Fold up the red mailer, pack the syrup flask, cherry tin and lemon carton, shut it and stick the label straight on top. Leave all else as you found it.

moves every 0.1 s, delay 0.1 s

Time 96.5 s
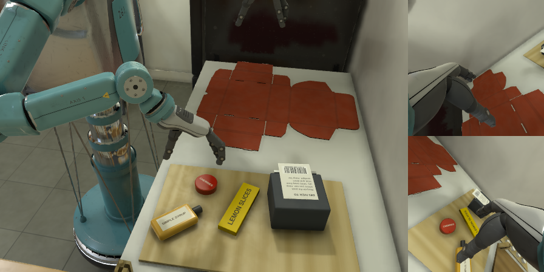C539 R490631400500600500600500494096t515488623i521606624m504606625e396589382 L535588487500600500400500506096t515512623i521394624m504394625e501554560

hold
B499495497
B497483490
B495469481
B493456473
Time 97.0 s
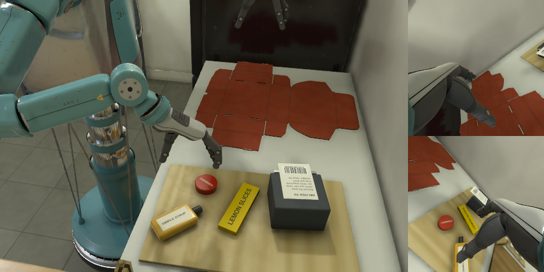C539 R487630394500600499600500492096t515488623i521606624m504606625e393589379 L534588480500600500400500508096t515512623i521394624m504394625e501554555

B491449469
B490449469
B492454473
B494465479
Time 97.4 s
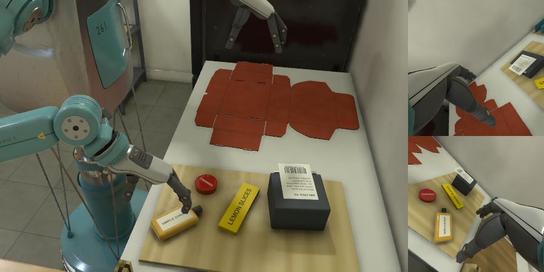C539 R470631365500600500599500483096t515488623i521606624m504606625e377589360 L525588446500600500401500517096t515512623i521394624m504394625e500554526

B496480487
hold
hold
hold
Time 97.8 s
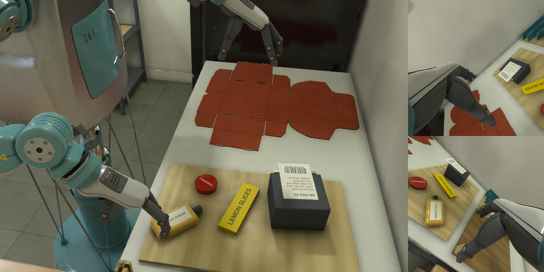C539 R463631355500600500598500480096t515488623i521606624m504606625e368589352 L521588434500600500402500520096t515512623i521394624m504394625e498554511

hold
hold
hold
hold
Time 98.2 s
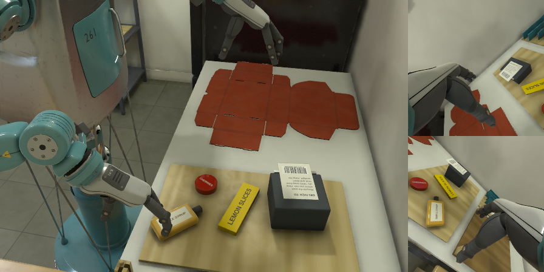C539 R464631356500600500598500480096t515488623i521606624m504606625e368589352 L522588435500600500402500520096t515512623i521394624m504394625e498554513

hold
hold
hold
Li499500500m500513500
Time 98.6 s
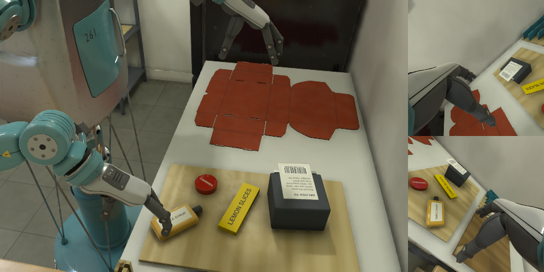C539 R464631356500600500598500480096t515488623i521606624m504606625e368589352 L522588435500600500402500520096t515512623i521394624m504394625e498554512

Li497500500m500539491
Li495500500m501556468
Li495500500m502546454
Lm502523460
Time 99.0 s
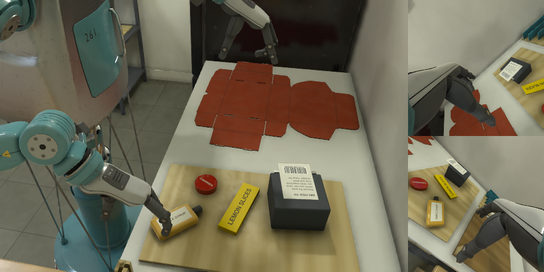C539 R464631356500600500598500480096t515488623i521606624m504606625e368589352 L522588435500600500402500520078t515512623i517395624m505444606e498554512

hold
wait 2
Lm500500499
Rm500497500
Ri498500500m500480498
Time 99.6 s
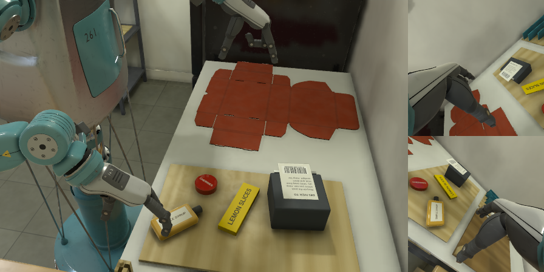C539 R464631356500600500598500480096t515488623i521606624m504606625e368589352 L522588435500600500402500520072t515512623i515395624m506456575e498554512

Ri496500500m500453483
Ri495500500m502444459
Rm502460454
Ri498500500m502484467
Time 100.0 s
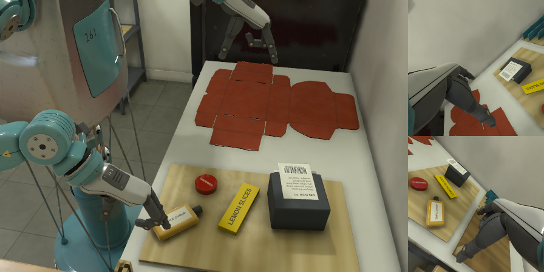C539 R464631356500600500598500480080t515488623i518606624m504559608e368589352 L522588435500600500402500520072t515512623i515395624m506456574e498554512

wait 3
Rm500500499
hold
hold
R503500502 L501501503i500502501
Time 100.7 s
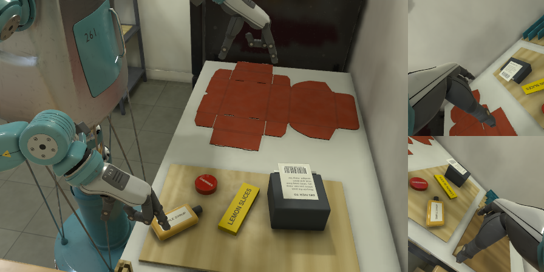C539 R464631356500600500598500480072t515488623i516605624m506543574e368589352 L522588435500600500402500520072t515512623i515395624m506456574e498554512

R521501514502500500500t500506501i499494501 L507507517t500494502i500512502
R540502526504500500500t500511501i499489501 L515514532500501501500t500489501i500517499
R545502535505501500500t500512501i500488501e552514491 L521518542500502501500t500489501i500514497
R537502542506501499500t500511499i500488495e546526506 L523521548500502501500t500489499i500507495
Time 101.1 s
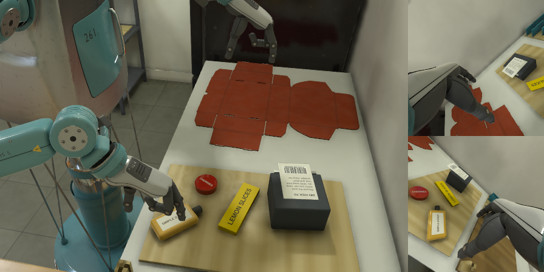C539 R475631363500600504598501480059t515496624i515597625m506543574e378590348 L526592444499600500402499521056t515504625i515410625m506456574e499556519

R529502548507501499500t500510495i500494498 L523522552501502501500t500491496i500503495
R526502551507500499500t500506496i500495494 L523523554
R529502551507500499500t500505497i500498500 L525523555500501502500t500496495i500499500e489510550
R534503549507501499500t500510503i501488499m500500498 L525523555500502502500t500495502i500505500m500500499e487506547
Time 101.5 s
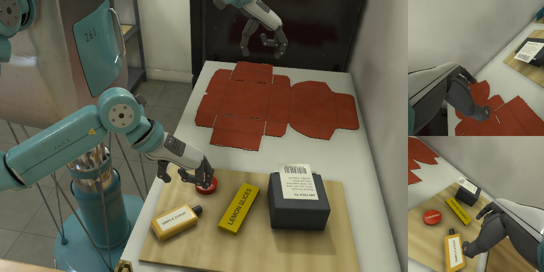C539 R488632384501599513598502479043t516507620i515586621m506543574e397602353 L536601466498600501403498524043t516493621i515415619m506456574e498562541

R537503548507501500500t500500499i500500498m500501500 L525523554t500501500i500500499m500501500e485506542
R539502547506501500500t500504498i500497499m500501500 L524523554501501501500t498500497e484506537
R540502547506501499500t501510496i501492499m500500498 L525523554501502501500e483505533
R539503548507500499500t501517496i502484498m500500497 L525523554500502501500t500500497
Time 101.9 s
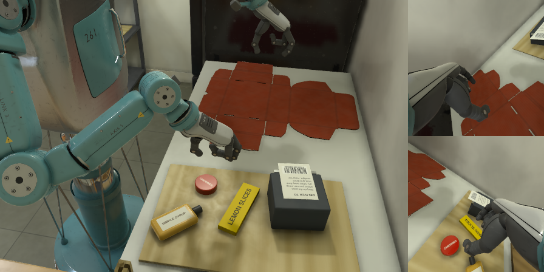C539 R502633403501598522597504478037t516511621i515583620m506544574e417612367 L545610487496600501403496525041t515492621i515415619m506457574e492565559

R539503548507500499500t501511497i501489498m500500497 L524523554500502501500t501500499m500499500
R539503547507501499500t500503499i500497500m500500497 L524523554
R539503547507501499500t500493496i499506495m500500503 L525523554500501501500
R539503547507501499500t499494489i499507491e534489528 L525523554500502501500
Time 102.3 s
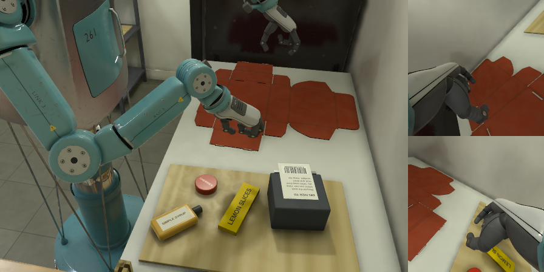C539 R521634426502595532597506477017t516525617i517570619m506544570e434614383 L557621513494600502404494528042t515492618i515414618m506456574e485568570

R539503547506501499500t498492493i499509492e537480519 L524523554501502501500
R539503546507501499500t499489502i499512504e534480525 L524522553501502501500
R539504546507502499500t499489508i499510508e530482535 L524522551
R538504547507501499500e529478538 L523521550501501500500
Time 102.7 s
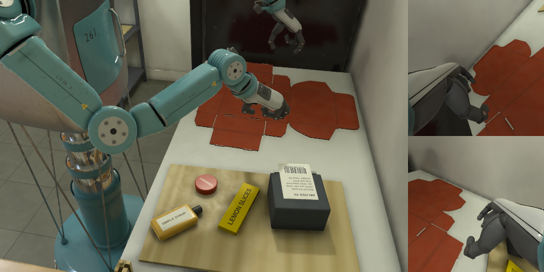C539 R538635447502591541597508477035t515514612i515582615m506544574e450607395 L568631536492600502405492531042t515492618i515414618m506456574e483570572

R537504544507501499500e530469532 L517516538501501500500
R534503541507501499500e530462530 L508508518
R529502532505501499500e524463530
R517501517503501499500e513477520
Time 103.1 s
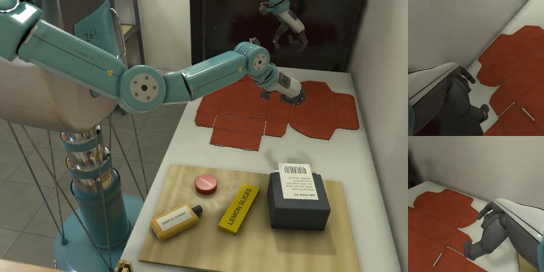C539 R554637466503587549597509477042t515508617i515586619m506544574e463594410 L574637549492600503406491532042t515492618i515414618m506456574e486572567

hold
R501501498501501499500
R500501498
hold
